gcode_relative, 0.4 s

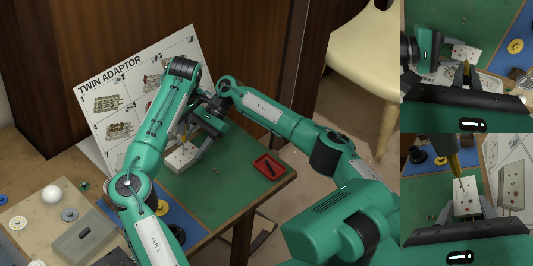R 758 -22 30, -27 74 -62, 94 35 0, 57. L 747 4 143, 0 0 -100, -45 89 0, 13. Camera -382 518 1493, 60 -30 -74, -43 -90 2

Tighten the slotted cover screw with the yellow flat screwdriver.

T1 G91 G1 X0.0 Y0.0 Z0.0 A0.0 B0.0 C0.0 S47.4
T2 G91 G1 X1.1 Y-0.2 Z0.3 A0.1 B-0.1 C46.2 S0.0
